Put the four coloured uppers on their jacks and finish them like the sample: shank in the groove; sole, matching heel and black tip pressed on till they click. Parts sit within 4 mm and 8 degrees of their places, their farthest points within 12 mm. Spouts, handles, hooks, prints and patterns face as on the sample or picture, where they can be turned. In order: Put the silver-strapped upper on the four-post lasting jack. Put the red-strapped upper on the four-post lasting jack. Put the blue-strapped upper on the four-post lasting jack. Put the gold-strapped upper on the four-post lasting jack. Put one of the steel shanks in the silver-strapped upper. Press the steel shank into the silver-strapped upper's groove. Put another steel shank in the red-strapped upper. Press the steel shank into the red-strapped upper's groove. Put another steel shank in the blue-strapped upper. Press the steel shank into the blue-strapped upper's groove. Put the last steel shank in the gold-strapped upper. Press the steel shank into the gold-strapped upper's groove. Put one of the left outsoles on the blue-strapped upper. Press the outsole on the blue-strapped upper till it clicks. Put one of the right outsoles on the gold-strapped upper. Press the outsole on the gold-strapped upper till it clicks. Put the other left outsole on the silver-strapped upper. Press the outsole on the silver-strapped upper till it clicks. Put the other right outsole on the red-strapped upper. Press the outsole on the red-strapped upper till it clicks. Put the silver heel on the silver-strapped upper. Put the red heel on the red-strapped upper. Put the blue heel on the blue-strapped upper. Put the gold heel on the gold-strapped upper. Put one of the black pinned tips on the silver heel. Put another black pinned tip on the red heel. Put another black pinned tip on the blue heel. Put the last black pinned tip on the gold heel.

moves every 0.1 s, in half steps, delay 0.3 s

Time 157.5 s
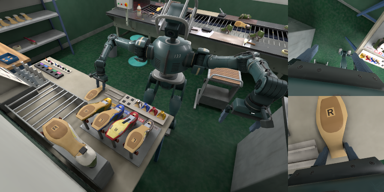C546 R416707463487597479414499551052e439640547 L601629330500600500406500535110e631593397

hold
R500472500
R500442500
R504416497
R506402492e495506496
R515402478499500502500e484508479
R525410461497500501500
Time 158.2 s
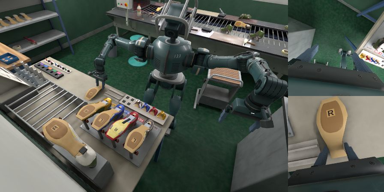C546 R416701463487597479414500551052e439640548 L601629330500600500406501535110e631593397

R537424442495500502500
R547446430494500504500
R554464420494500504500
R559476415494500504500
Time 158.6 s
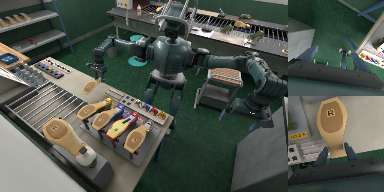C546 R419680458487597478414499551052e436640544 L601629330500600500406501535110e631594397

R560484413494500504500
R560486413492500503500
R561486412492500503500
R560484413494500504500
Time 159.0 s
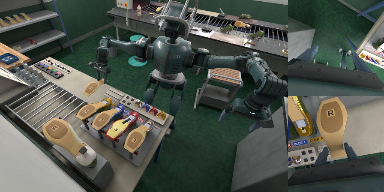C546 R431671441484595475414499551052e426635528 L601629330501600500406501535110e631594397

R558486412494500504500e492472392
R558486412492500503500e502470394
R560484413492500503500e510472396
R561486416494498504500e519474396
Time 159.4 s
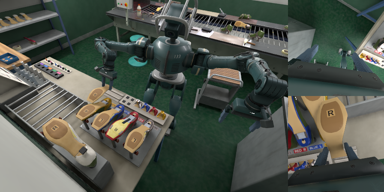C546 R444668422481594470414498551052e421630505 L601629330501600500406501535110e631594397

R559486415494498504500e526478399
R560484413492500503500e534480403
R560484413492500503500e541482406
R560484413493500505500e548482410
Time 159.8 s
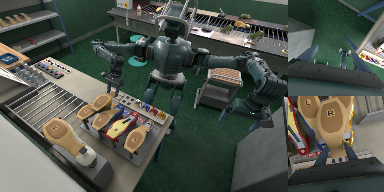C546 R457665403478591466414498551052e423623481 L601629330501600500406501535110e631594397

R559486415493500505500e555484413
R556490416492500503500e554490424
R554510421492500503500e553500432
R546534431
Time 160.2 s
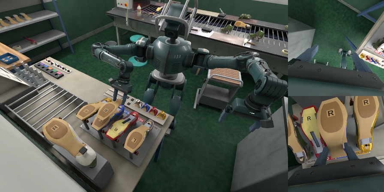C546 R469662384475589462414498552052e432619460 L601630330501600500406501535110e631594397

R529550458
R510550485497498501500
R499532497
hold
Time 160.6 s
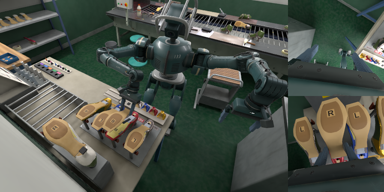C546 R481664367473587458415498552052e443619444 L601629330500600500406501535110e631594397

hold
hold
R498516499
R498530499497500501500
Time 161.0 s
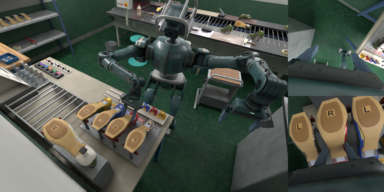C546 R482671365473586457414498551052e444623442 L601629330500600500406500535110e631594397

R500532500
R500522500
R500512500
hold
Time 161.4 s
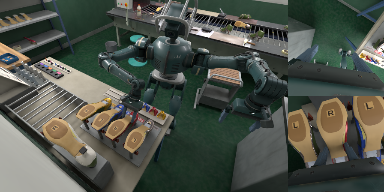C546 R482675365472586456414498551052e444624442 L601630330500600500406500535110e631594397

hold
R500502500500500500510
R500502500500500500507
hold
hold
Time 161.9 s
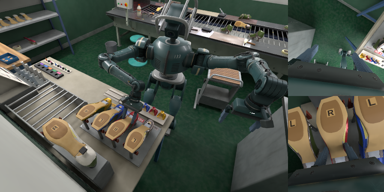C546 R482677364472585456414499551052e444626442 L601629330500600500406500535110e631594397

hold
hold
R502490505
R506480512
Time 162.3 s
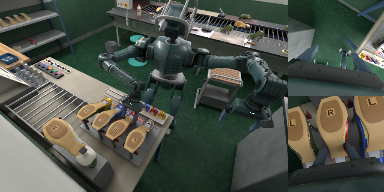C546 R482677364472585456414498551059e444626442 L601629330500600500406500535110e631594397

R505472509e501480503
R503474504
R500484500
R500496500
hold
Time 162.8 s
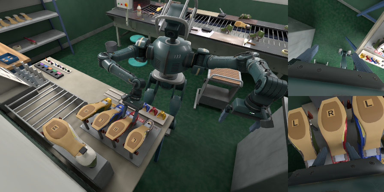C546 R483674366472585456414498551059e444624442 L601629330500600500406500535110e631594397

hold
R490490484506500496465
R476480466513500491500
R465472452520500487500
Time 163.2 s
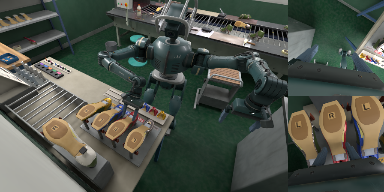C546 R483672366472585456414499551059e444623443 L601629330500600500406500535110e631594397

R462468446522500486500
R465476452520500490500
R473494465515502492500
R485514480
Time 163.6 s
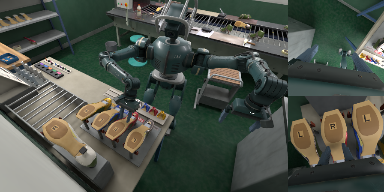C546 R477667358478591466414499551033e446622440 L601629330501600500406501535110e631594397

R495528493
R498532499
R500528500500500500500
R500534500
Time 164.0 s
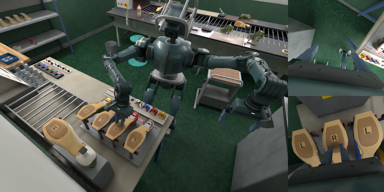C546 R473667352483595475415499552024e453622435 L601630330501600500406501535110e631594397

R500544500e497512501
R499546502
hold
hold
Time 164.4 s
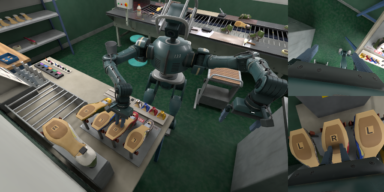C546 R473669352482595473415499552024e452624435 L601629330500600500406500535110e631594397

hold
R500522500505500498511
R500496504503500499500
R507468523503500499500
R514444545502500496500
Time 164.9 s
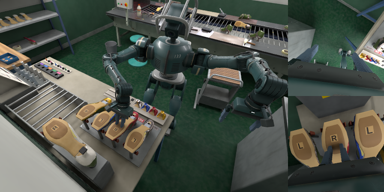C546 R473669352482594472415499552024e452623435 L602629330500600500406500535110e631594397

R522466569504500495500
R528506585510500494500e461494535
R531526593512500493500
R532526595512500493500
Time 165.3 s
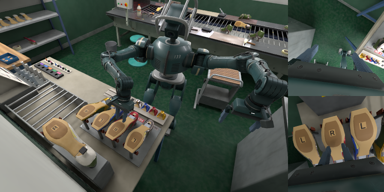C546 R475662359484595474415499552035e450620438 L601629330500600500406500535110e631594397

R532528595512500493500
R533528593514500494500
R532528595514500494500e475508528
R532526595512502493500e477506529
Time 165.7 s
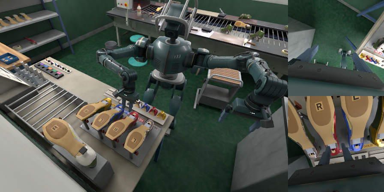C546 R482666378489598482414500552035e441621446 L601629330500600500406500535110e631594397

R532528595512502493500e478510527
R533530593512500493500e482514523
R532534591512500493500e482514523
R528540580512500493500
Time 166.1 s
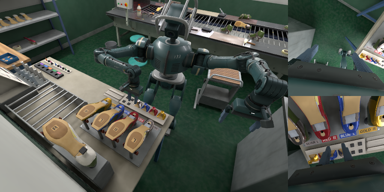C546 R489672399493599491415499552035e436623452 L601630330500600500406500535110e631594397

R518546551509500495500
R507548521
R502530505
hold
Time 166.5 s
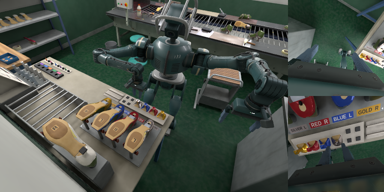C546 R495680417498600499415499552035e432626457 L601629330500600500406500535110e631594397

hold
R500516500
R500532500
R500538500
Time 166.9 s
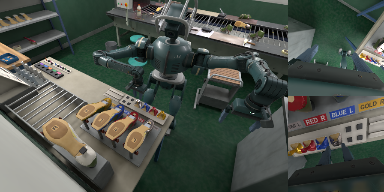C546 R496685419499600500415499552035e431630457 L601629330500600500406500535110e631594397

R501534498
R500532500
R498528499
R500518500
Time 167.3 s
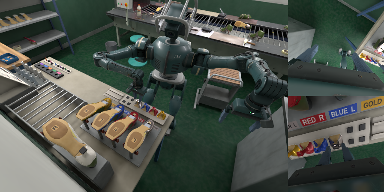C546 R496691419499600500415499552035e431633457 L601629330500600500406501535110e631594397

hold
R500500500
hold
R500500500500500500465
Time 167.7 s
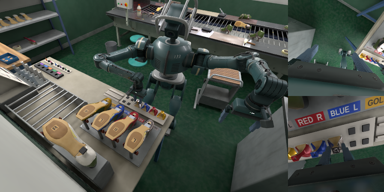C546 R496696418499600500415499552035e431636457 L601629330500600500406501535110e631594397

hold
hold
hold
hold
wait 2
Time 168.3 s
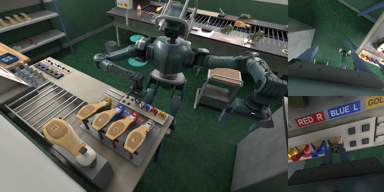C546 R496696418499600500414499552019e431636457 L601629330500600500406500535110e631594397

hold
R498486499
R498468495
R499444488
R502428477
R513428451497500501500e524458469
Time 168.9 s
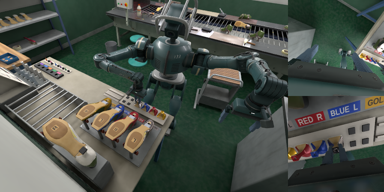C546 R496695418499600500414499552018e431635457 L601630330500600500406500535110e631594397

R524438427496500503500
R530446415496500505500
R535450410494500504500
R535452410492500503500
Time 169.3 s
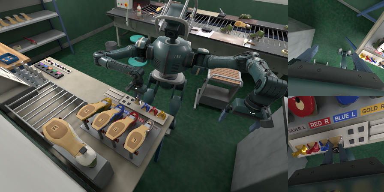C546 R496682412499600499415499552018e434628454 L601629330501600500406501535110e631594397

R535454410492500503500
R533454409492500503500
R534454407491500505500
R534458407491500505500
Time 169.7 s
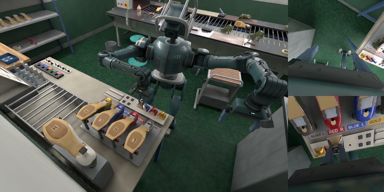C546 R503670393496600496415499552018e446622441 L601629330501600500406501535110e631594397

R533466414494500504500e579476465
R522500440495500502500
R510530469
R501532489
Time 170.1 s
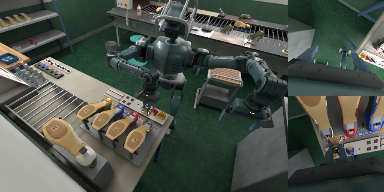C546 R511660373493599491415499552018e462617431 L601629330501600500406501535110e631594397

hold
hold
hold
R499518497
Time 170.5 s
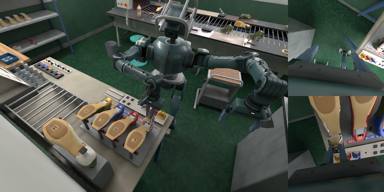C546 R514663364492599488415499552018e469618427 L601629330501600500406501535110e631594397

R499536497
R501540498
R500534500
R500528500
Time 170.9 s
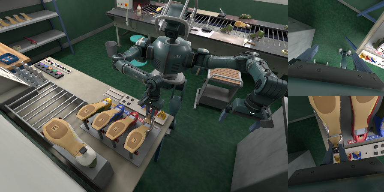C546 R514664364492599488415499552018e469619427 L601629330500600500406500535110e631594397

R500524500
R500524500
R500526500
R500518500
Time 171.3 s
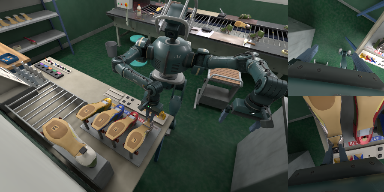C546 R514672364492599488415499552018e468623427 L601629330500600500406500535110e631594397

R501518498
hold
hold
R500510500500500500516
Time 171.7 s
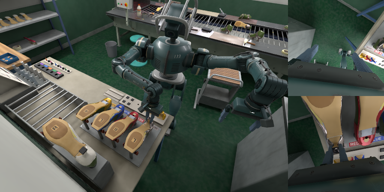C546 R514675364491599488415499552018e468624426 L601629330500600500406501535110e631594397

R500502500
R500498500
hold
hold
hold
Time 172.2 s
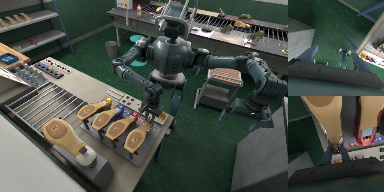C546 R514676364491599488415498552031e468625426 L601630330500600500406500535110e631594397

hold
hold
R500474500e500480504
R502452505
R508452533503500499500
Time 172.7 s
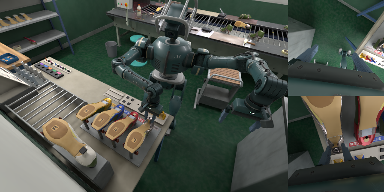C546 R514675364491599488415499552034e467624426 L601629330500600500406500535110e631594397

R515470561506500496500
R518498578507500495500
R521526586509500495500e466510515
R523540591509500495500e469514514
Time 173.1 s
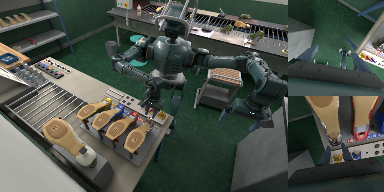C546 R515667369492599489415499552034e467620427 L601630330500600500406500535110e631594397

R523540591509500495500e472518513
R523544586510500494500e475524510
R519550576509500495500
R512554548506500496500
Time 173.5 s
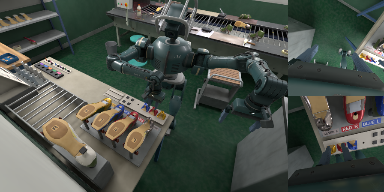C546 R520672388496600495415499552034e459621431 L601630330500600500406500535110e631594397

R507550519
R503530504
hold
hold
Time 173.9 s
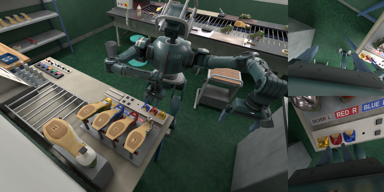C546 R523683401499600500415499552034e455627433 L601629330500600500406500535110e631594397

hold
R498516499
R498532499
R500538500
R501534498
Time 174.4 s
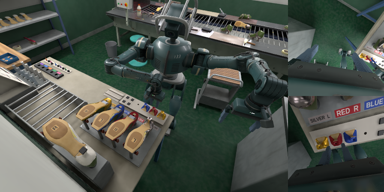C546 R524685401499600500415499552034e455629432 L601629330500600500406500535110e631594397

R500532500
R500528500
R500518500
hold
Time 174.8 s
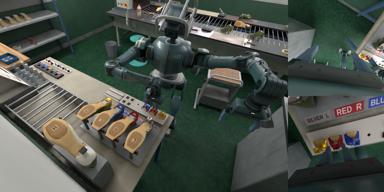C546 R523692401499600500415499552034e455633432 L601629330500600500406500535110e631594397

hold
hold
R500500500500500500466
hold
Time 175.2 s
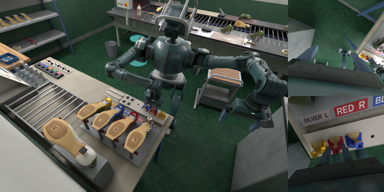C546 R523697401499600500415499552034e455635432 L601629330500600500406500535110e631594397

hold
hold
hold
hold
hold
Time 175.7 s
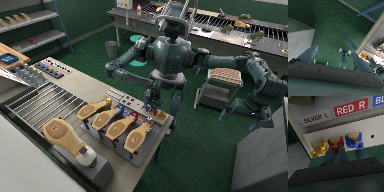C546 R523697401499600500415499552019e455635432 L601629330500600500406500535110e631594397

hold
R498486499
R497470496
R493448492e499466502
R485432486499500502500
R466424475496500503500
